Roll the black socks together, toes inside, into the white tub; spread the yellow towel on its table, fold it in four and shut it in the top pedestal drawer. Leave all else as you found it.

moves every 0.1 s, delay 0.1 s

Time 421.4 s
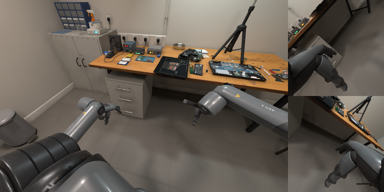C541 R576620347500600500559500581096t517487622i529606624m506607625r482607621e607556251 L449645366500600500441500420096t517513622i529394623m506393625r482393621e408605263 E536541

hold
E494499
E478498
E454495
E426492
E400489
E376487
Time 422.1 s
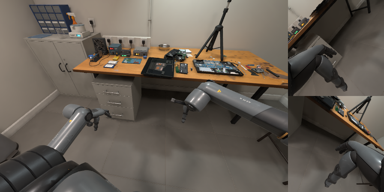C540 R550621360500600500541500591096t517487622i529606624m506607625r482607621e601557273 L421645352501600500459500409096t517513622i529394623m506393625r482393621e403606242 E524540

E357485
E341484
E332482
E327482
E329482
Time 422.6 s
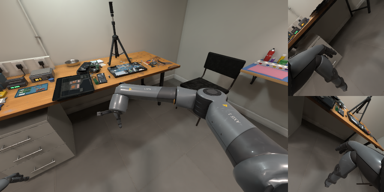C535 R452622360500600500470500595096t517487622i529606624m506607625r482607621e548558328 L361647268501600500530500405096t517513622i529394623m506393625r482393621e420607175 E482536

E336483
E349484
E367486
E389488
E415491
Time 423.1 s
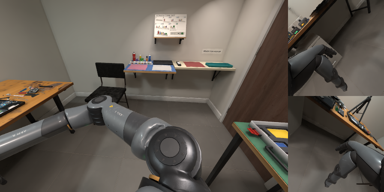C530 R367624267500600500405500532096t517487622i529606624m506607625r482607621e449560325 L387649140500600501595500467096t517513622i529394623m506393625r482393621e498609132 E429530

E443494
hold
hold
hold
hold
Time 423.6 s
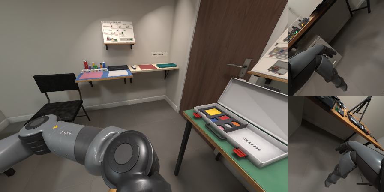C528 R362625233500600500400500508096t517487622i529606624m506607625r482607621e427561309 L413649114500600501600500492096t517513622i529394623m506393625r482393621e522610134 E414529

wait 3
E503500
E515500
E533500
E555500
E577500
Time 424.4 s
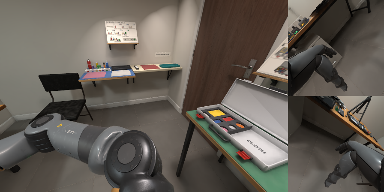C528 R362625243500600500401500516096t517487622i529606624m506607625r482607621e433561315 L404649122500600501599500484096t517513622i529394623m506393625r482393621e514610133 E419529

E599500
E619500
E637500
E653500
E665500
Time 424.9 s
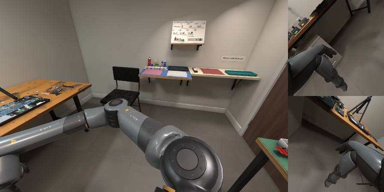C528 R387625310500600500422500562096t517487622i529606624m506607625r482607621e484561337 L364649183500600500578500438096t517513622i529394623m506393625r482393621e465610138 E448529

E675500
E681500
E684500
E683500
E679500
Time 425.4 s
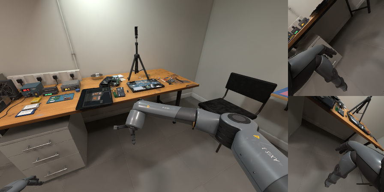C528 R500625368500600500505500600096t517487622i529606624m506607625r482607621e579561304 L383649313501600500495500400096t517513622i529394623m506393625r482393621e406610205 E503529

E671500
E661500
E648500
E631500
E613500
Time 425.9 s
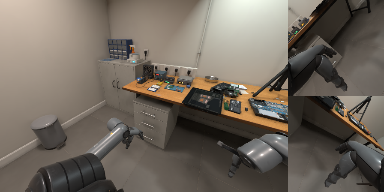C528 R611625312500600500583500556096t517487622i529606624m506607625r482607621e608561211 L497649373500600499417500444096t517513622i529394623m506393625r482393621e424610290 E556529

E592500
E569500
E545500
hold
hold
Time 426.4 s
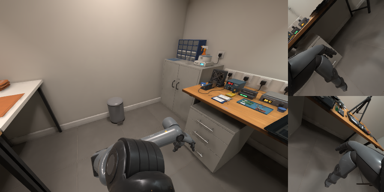C528 R637625248500600500600500509096t517487622i529606624m506607625r482607621e586561162 L567649356500600499400500491096t517513622i529394623m506393625r482393621e463610319 E585529

hold
hold
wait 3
R500499500 L500499500
R500496500e500496500 L500496500e500496500
R500491500e500491500 L500491500e500491500
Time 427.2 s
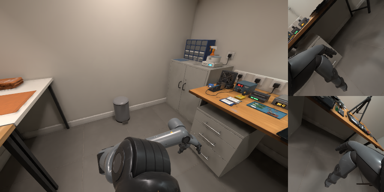C528 R638625246500600500600500507096t517487622i529606624m506607625r482607621e584561160 L570649355500600499400500493096t517513622i529394623m506393625r482393621e465610320 E586529

R500486500e500486500 L500486500e500486500
R500482500e500482500 L500482500e500482500
R500478500e500479500 L500478500e500479500
R500474500e500477499 L500474500e500478501
R499475499e500477499 L500475500e500478501
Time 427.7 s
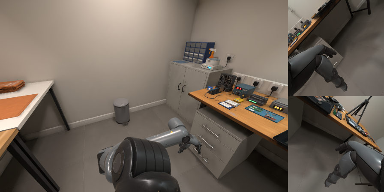C528 R638624246500600500600500507096t517487622i529606624m506607625r482607621e585560160 L570648355500600499400500493096t517513622i529394623m506393625r482393621e465610320 E586529

R499477499e500478499 L500477499e500478501
R500479500e500479500 L500479499e500479500
R500479500e500479500 L500479500e500479500
R500479500e500479500 L500479500e500479500
R500480500e500479500 L500480500e500479500
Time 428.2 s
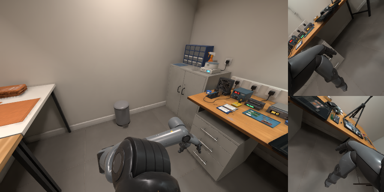C528 R638623246500600500600500507096t517487622i529606624m506607625r482607621e584560160 L570648355500600499400500493096t517513622i529394623m506393625r482393621e465609320 E586529

R500480500e500479500 L499480500e500479500
R500480500e500480500 L499480500e500480499
R500479500e500480500 L500479500e500480500
R500480500e500480500 L501480500e500480500
R500480500e500479500 L500480500e500480500
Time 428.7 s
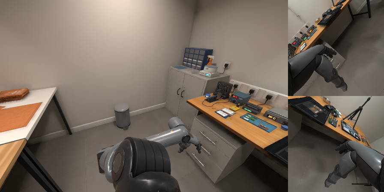C528 R638623246500600500600500507096t517487622i529606624m506607625r482607621e585561160 L570648355500600499400500493096t517513622i529394623m506393625r482393621e465610320 E586529

R500480500e500480500 L500480500e500480500
R500479500e500480500 L500479500e500480500
R500480500e500480500 L500480500e500480500
R500481500e500480500 L500481500e500480500
R500480500e500480500 L500481500e500480500
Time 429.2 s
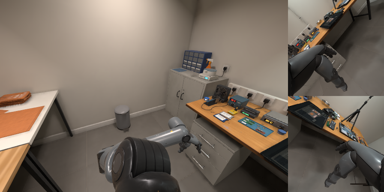C528 R638623246500600500600500507096t517487622i529606624m506607625r482607621e585561160 L570648355500600499400500493096t517513622i529394623m506393625r482393621e465610320 E586529

R500480500e500480500 L500480500e500480500
R500481500e500481500 L500480500e500480499
R500481499e500480500 L500480500e500479499
R499482499e500480500 L500482499e500479499
R499486500e500483500 L500486499e500482498
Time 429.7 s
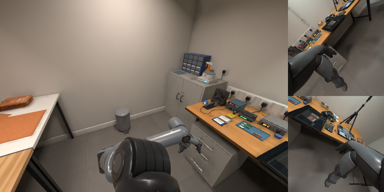C528 R638624246500600500600500507096t517487622i529606623m506607625r482607621e585561160 L570648355500600499400500493096t517513622i529394623m506393625r482393621e465611320 E586529

R500491500e500489501 L499491500e500488499
hold
R500498500
hold
L500498500
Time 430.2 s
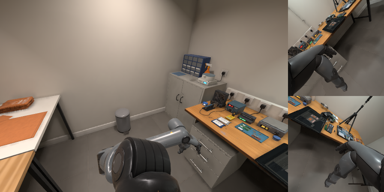C528 R638625246500600500600500507096t517487622i529606624m506607625r482607621e584561160 L569650355500600499400500493096t517513622i529394623m506393625r482393621e465610319 E586529

hold
L501499499t500499501i500501501m500502500r500502500
R500500500 L507495492500503499500t500497501m500501500r500504500
L514489483500506499500t500489503i500505502m500503501r501506500
L519485478500507499500t500495501m500504500r500503500
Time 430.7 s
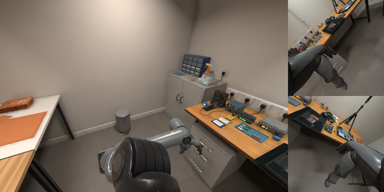C528 R638625246500600500600500507096t517487622i529606624m506607625r482607621e585560160 L572648353501600499400501496096t517511623i529396624m506394625r482396621e465610320 E586529

L520485476500507499500t500496501i499506501m500505500r500504500
L520485477500507498500t500498500i500505500r500505500
L520485477499507498500t500497500m500505500
L519485477499507499500t500496500i500503500m500505500r500505500
L519486477500508499500i500504500m500506500r500505500
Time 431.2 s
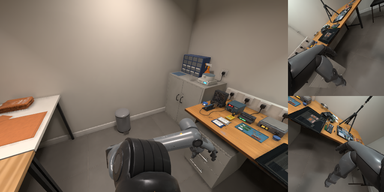C528 R638625246500600500600500507096t517487622i529606623m506607625r482607621e585560160 L583639339503600499401503511083t517502624i528404625m506402625r483404621e473611325 E586529

L520485477500508498500t500497500m500505500r500505500
L519485477500507498500t500497500i500503500m500505500r500505500
L519485477499507498500i500503500m500505500r500505500
L519485477499507498500t500496500i500505500m500505500r500505500
L519486477500507499500t500491500i499509500m500505500r500505500
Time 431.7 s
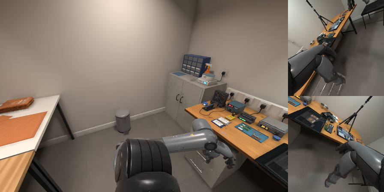C528 R638625246500600500600500507096t517487622i529606624m506607625r482607621e584560160 L594631326506600498403506525072t517498624i528410625m506410625r484411621e484611330 E586529

L520486478500507499500t500491500i500505500m500505500r500505500
L520485478499508498500t500491500i500503500m500505500r500505500
L519485477499508498500t500498500i500504500m500506500r500505500
L519485477500507498500t499498500m500505500r500505500
L519486478500507498500t499498500i500504500m500505500r500505500
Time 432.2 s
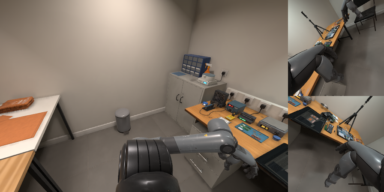C528 R638625246500600500600500507096t517487622i529606624m506607625r482607621e584560160 L604624314508600496408509537055t517489624i527417625m506417625r484418621e494611333 E586529

L513491485i500505500m500505500
L504496494t500497500
L500499499t500497500r500501500
Lt501496499i500503499m500502499
L500500500500501500500t500499500i500501500m500501500
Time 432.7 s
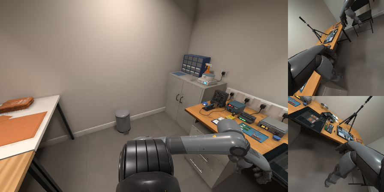C528 R638625246500600500600500507096t517487622i529606623m506607625r482607621e585560160 L608621309509600496410510542046t517485624i526422625m506423625r485422621e502610334 E586529

R500500501501500500500 L500500500t500499500
R497502503503501502500 L500500500500500500500i500499500m500499500
R492504507506502504500
R487505512510503507500
R483505517513504510500e498508497
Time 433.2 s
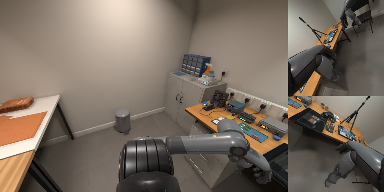C528 R634626249494599509600506505096t517487622i529606623m506607625r482607621e584563159 L608621309509600496410510542044t517484624i526423625m506423624r485422621e502610334 E586529

R479505521517505512500e498510498
R475503525521507515500e496514494
R472501527524510518500e495517494
R472495529526512521500e494519494 Le500502497
R473488530529514525500e492522492
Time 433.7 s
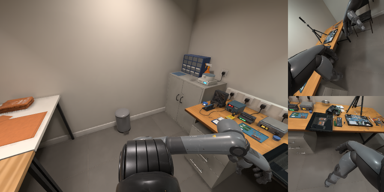C528 R621627263473585544595531498096t517487622i529606623m506607625r482607621e582569158 L608621309509600496410510542044t517484624i526423625m506423624r485422621e502610334 E586529

R475482530532517528500e491524492
R481474528533521532500e489525491
R489466523534523536500e486528491
R499461515536525539500e484529490
R510460505537528543500e481530489
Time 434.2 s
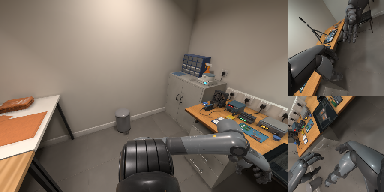C528 R611611279467521592559580502096t517487622i529606623m506607625r482607621e577582154 L608621309509600496410510542044t517484624i526423625m506423624r485422621e502611333 E586529

R521462496537530548500e480529490
R529468489537532553500e479529493
R536477481538532556500e478529495
R542480470540532555500
R545479457541533552500
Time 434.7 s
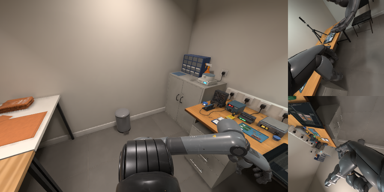C528 R631590271550455573482577561096t517487622i529606623m506607625r482607621e564599149 L608621309509600496410510542044t517484624i526423625m506423624r485422621e502611333 E586529

R544483446543533550500
R541495436545533549500
R534510430546533549500e474519493
R525523428547533549500e474517493
R515535427548534547500e473516494
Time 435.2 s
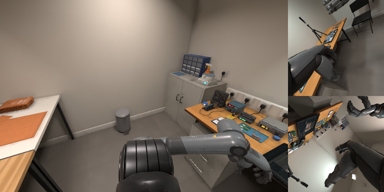C528 R652590238600496504496496600096t517487622i529606623m506607625r482607621e555607145 L608621309509600496410510542044t517484624i526423625m506423624r485422621e502611333 E586529

R504538429546535542500e474515494
R495518430538534531500e479509492
R488494431530533521500e484503489
R480484434525533516500e488500489
R473484437522532514500e489499489
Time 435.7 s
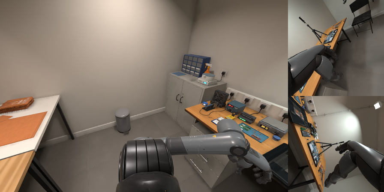C528 R650602199571564471567450555096t517487622i529606623m506607625r482607621e542612140 L608621309509600496410510542044t517484624i526423625m506423624r485422621e502611333 E586529

R468486442521531513500e489498489
R468495450517525513500e488498490
R478514462508510517500e486500491
R488528471503496520500e484501491
R491531477503489519500e483500491
